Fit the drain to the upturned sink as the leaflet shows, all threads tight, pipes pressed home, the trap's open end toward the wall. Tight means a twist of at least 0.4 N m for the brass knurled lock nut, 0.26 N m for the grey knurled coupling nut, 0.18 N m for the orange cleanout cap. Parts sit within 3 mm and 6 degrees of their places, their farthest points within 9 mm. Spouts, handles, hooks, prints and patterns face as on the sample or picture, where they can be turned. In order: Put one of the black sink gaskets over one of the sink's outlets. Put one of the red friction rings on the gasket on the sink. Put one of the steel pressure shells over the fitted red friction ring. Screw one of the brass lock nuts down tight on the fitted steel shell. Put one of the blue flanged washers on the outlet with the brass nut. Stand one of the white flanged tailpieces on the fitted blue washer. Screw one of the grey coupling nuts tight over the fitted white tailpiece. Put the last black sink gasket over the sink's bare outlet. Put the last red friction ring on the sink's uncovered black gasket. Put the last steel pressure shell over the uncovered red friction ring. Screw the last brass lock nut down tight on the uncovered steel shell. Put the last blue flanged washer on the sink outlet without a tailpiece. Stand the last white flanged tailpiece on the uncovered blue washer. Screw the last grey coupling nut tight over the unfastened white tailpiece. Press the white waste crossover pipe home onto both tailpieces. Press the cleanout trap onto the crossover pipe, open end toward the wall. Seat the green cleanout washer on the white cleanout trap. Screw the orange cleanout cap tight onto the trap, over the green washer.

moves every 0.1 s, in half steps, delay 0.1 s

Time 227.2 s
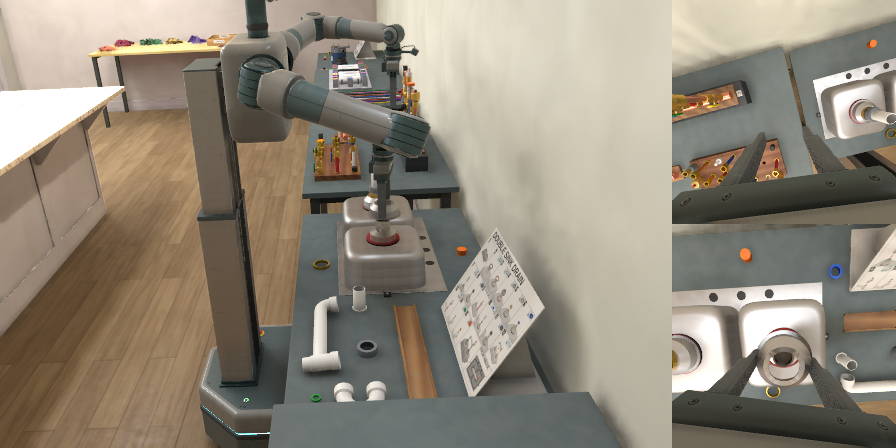C525 R534691685500600499480499402089e542603604 L555640836500600500490500401067e478566872

R496556498
R499536499
hold
hold
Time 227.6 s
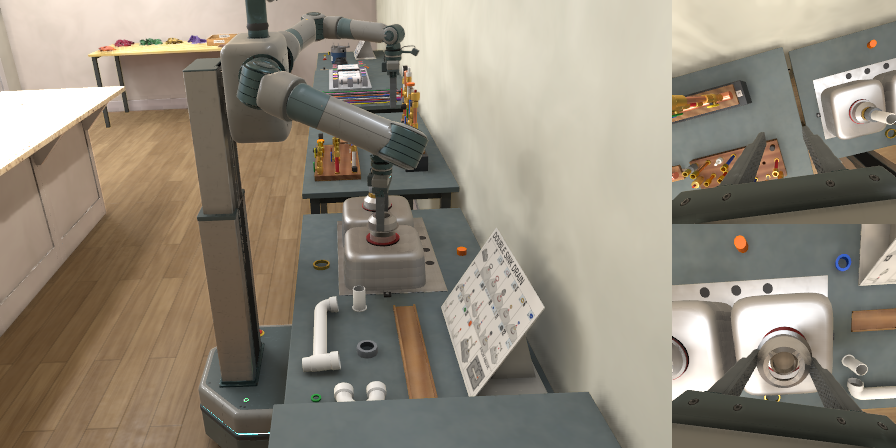C525 R533701686499600500480499402089e540610605 L556640836500600500490500401067e478566872

hold
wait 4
R499502499
R499508499
R497512497
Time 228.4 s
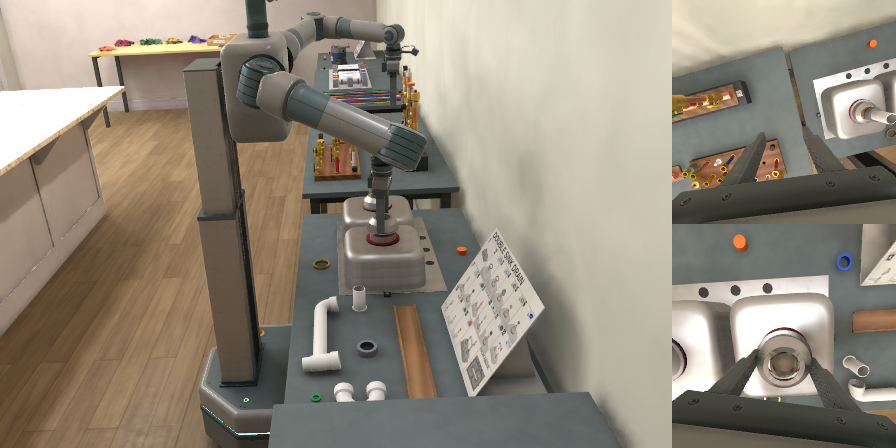C525 R534702686500600500480499402089e540611605 L555640836500600500490500401067e478566872

R497512497
R499508499
hold
hold
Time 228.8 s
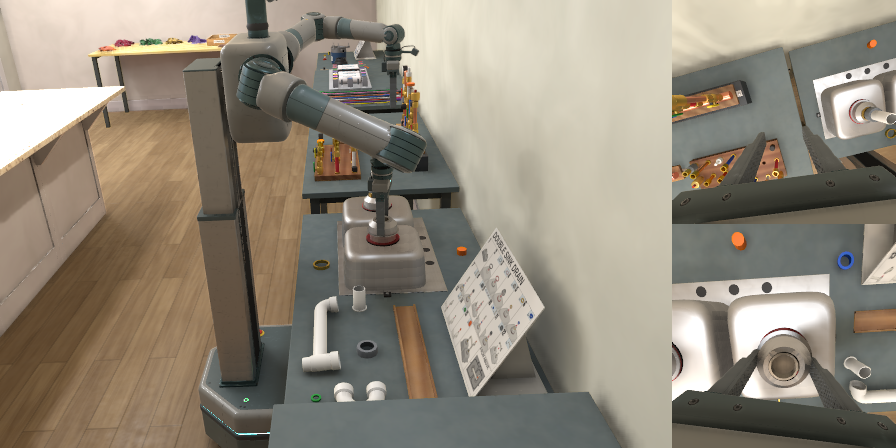C525 R533704685500600500480499402089e540612605 L556640836500600500490500401067e478566872

hold
R499506499
R497514497
R497524497
R496528498
